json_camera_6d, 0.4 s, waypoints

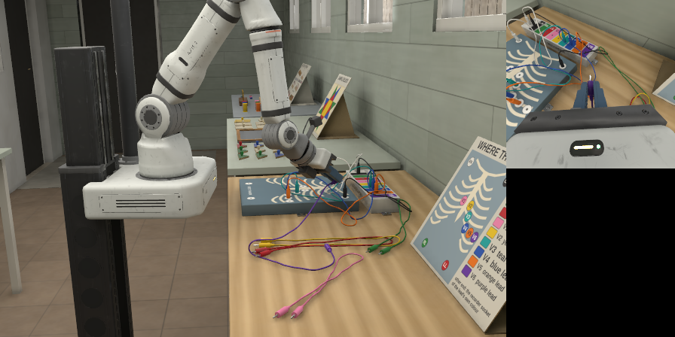R 217 23 1497, 68 47 56, 61 6 -79, 11. Base. Camera 1312, -3 -97 -23
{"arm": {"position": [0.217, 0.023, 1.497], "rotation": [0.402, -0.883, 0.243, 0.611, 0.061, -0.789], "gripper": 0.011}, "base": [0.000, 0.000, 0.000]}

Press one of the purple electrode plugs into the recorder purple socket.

{"arm": {"position": [0.236, -0.008, 1.507], "rotation": [-0.035, -0.828, 0.559, 0.781, -0.372, -0.501], "gripper": 0.000}, "base": [0.000, 0.000, 0.000]}
